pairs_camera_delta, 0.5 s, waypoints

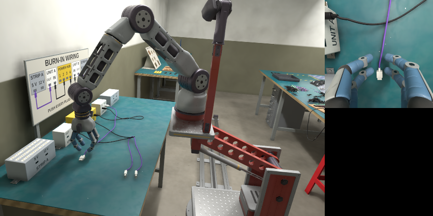R -338 168 1041, -6 89 45, 99 10 -6, 25, tips 19 -20 146, 18 21 147, -18 21 146, -18 -21 147. Base. Camera 570, 6 -94 -34

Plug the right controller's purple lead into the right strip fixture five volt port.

position x=-4 y=+31 z=-11 rotation rx=+0.3 ry=+0.0 rz=+0.1 grip=-1 thumb thumb_x=+0 thumb_y=+0 thumb_z=+0 index index_x=+0 index_y=+0 index_z=+0 middle middle_x=+0 middle_y=+0 middle_z=+0 ring ring_x=+0 ring_y=+0 ring_z=+0 | base forward=+0 left=+0 turn_left=+0.0
